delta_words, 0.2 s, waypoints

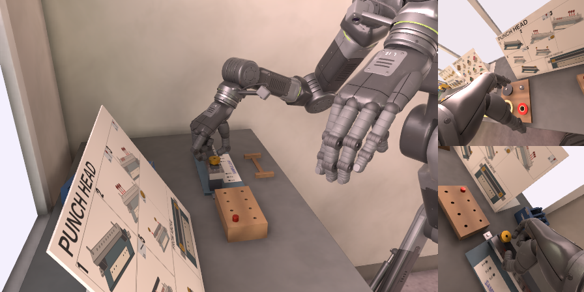R -23 387 818, 0 100 0, -79 0 -62, 18, tips 17 24 106, 17 71 108, 7 44 74, -10 40 66, -21 39 59. L 176 204 438, 0 100 0, 82 0 58, 96, tips 15 12 123, 21 -106 124, 4 -106 125, -13 -107 122, -28 -104 102. Base. Camera 462, -1 40 92, 100 1 0

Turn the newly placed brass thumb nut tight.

R left 12 up 1 near 21 ccw 2 close 2t500500500i500498499m500500499r500501500l499500500 L away 1 tipaway 0 B500500500
